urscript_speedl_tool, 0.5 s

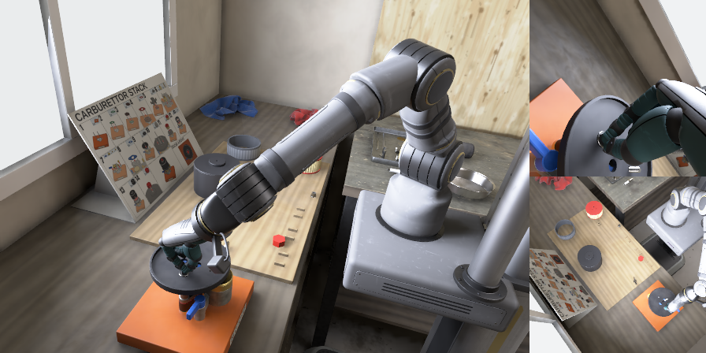R -93 458 479, 6 99 16, -95 1 30, 0, tips 8 32 103, 16 35 101, 5 37 58. Base. Camera 1430, 4 49 87, 100 -9 0

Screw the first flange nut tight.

speedl(in_tool([-0.005, 0.005, 0.000, -0.03, 0.00, -0.08]), a=5)
rq_move(217)
set_thumb([0.000, -0.020, 0.004])
set_index([-0.005, 0.038, 0.002])
set_middle([0.000, 0.000, 0.008])
set_base([0.000, 0.000, 0.000])
